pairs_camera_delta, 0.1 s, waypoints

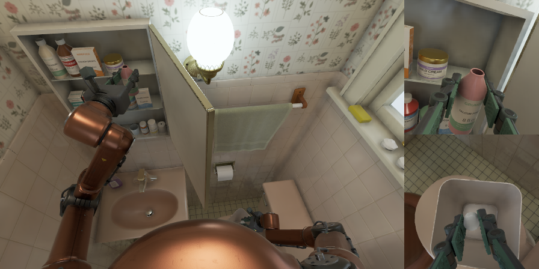R 256 547 1237, -35 41 84, 47 -71 53, 22. L -241 -193 645, 5 -65 76, 100 5 -3, 37. Camera 1596, 0 -62 -78

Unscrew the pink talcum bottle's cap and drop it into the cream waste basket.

R: position x=-1 y=+5 z=+8 rotation rx=+0.1 ry=+0.2 rz=-0.1 grip=-22 | L: position x=+1 y=-22 z=-16 rotation rx=+0.9 ry=+0.5 rz=+0.3 grip=-35
